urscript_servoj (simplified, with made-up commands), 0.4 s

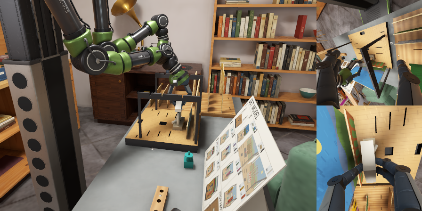R joints -54 17 76 -36 -68 -119, 446 177 130, 5 0 -100, -100 0 -5, 21, tips 0 -19 144, 12 19 146, -12 19 146. L joints 47 -7 125 7 -106 -151, 318 379 249, 0 -56 -83, 36 77 -53, 126, tips 0 75 146, 12 -74 147, -12 -75 147. Torso joints 783. Base. Camera 564 -845 529, -19 91 -38, 98 21 0
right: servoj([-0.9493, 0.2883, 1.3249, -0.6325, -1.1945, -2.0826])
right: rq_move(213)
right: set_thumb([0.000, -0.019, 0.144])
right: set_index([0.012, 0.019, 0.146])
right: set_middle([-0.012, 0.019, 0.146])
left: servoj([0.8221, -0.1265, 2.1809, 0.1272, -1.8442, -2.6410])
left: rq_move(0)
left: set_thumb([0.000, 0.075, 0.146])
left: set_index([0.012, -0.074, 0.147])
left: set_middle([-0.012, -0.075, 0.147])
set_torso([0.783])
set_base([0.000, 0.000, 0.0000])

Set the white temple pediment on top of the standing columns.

right: servoj([-0.9310, 0.3064, 1.3011, -0.5883, -1.2006, -2.1033])
right: rq_move(243)
right: set_thumb([0.000, -0.006, 0.140])
right: set_index([0.012, 0.007, 0.142])
right: set_middle([-0.012, 0.009, 0.142])
left: set_middle([-0.012, -0.074, 0.147])
set_base([0.000, 0.000, -0.0003])
